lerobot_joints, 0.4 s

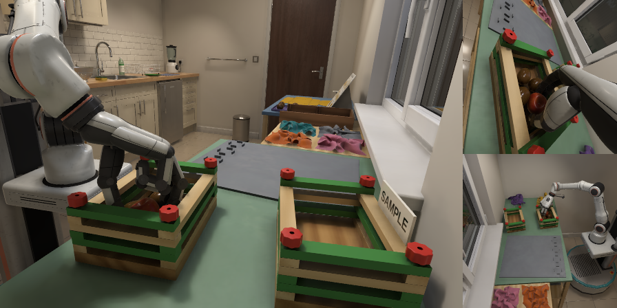R joints 50 18 93 19 79 -138, 525 -347 68, 15 -14 -98, 71 70 0, 52, tips 21 26 176, 34 100 178, 9 97 178, -15 60 80, -31 60 73. Torso joints 348. Base. Camera 765 -777 347, -18 93 -32, 98 20 4
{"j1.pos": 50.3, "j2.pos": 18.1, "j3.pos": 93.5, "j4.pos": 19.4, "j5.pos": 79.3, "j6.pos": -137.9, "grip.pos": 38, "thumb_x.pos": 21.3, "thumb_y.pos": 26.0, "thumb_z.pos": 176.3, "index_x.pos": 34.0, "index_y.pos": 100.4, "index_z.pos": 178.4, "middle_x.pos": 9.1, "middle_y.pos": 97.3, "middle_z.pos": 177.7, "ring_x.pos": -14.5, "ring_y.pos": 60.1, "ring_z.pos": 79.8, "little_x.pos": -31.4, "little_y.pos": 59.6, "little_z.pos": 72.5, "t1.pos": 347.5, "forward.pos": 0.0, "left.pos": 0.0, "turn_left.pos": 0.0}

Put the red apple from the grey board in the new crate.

{"j1.pos": 50.4, "j2.pos": 18.5, "j3.pos": 94.3, "j4.pos": 20.3, "j5.pos": 78.1, "j6.pos": -138.6, "grip.pos": 27, "thumb_x.pos": 22.4, "thumb_y.pos": 37.0, "thumb_z.pos": 174.8, "index_x.pos": 32.6, "index_y.pos": 93.9, "index_z.pos": 177.0, "middle_x.pos": 9.0, "middle_y.pos": 91.9, "middle_z.pos": 176.0, "ring_x.pos": -14.8, "ring_y.pos": 60.5, "ring_z.pos": 79.4, "little_x.pos": -30.9, "little_y.pos": 59.5, "little_z.pos": 72.5, "t1.pos": 347.5, "forward.pos": -0.1, "left.pos": 0.0, "turn_left.pos": 0.0}
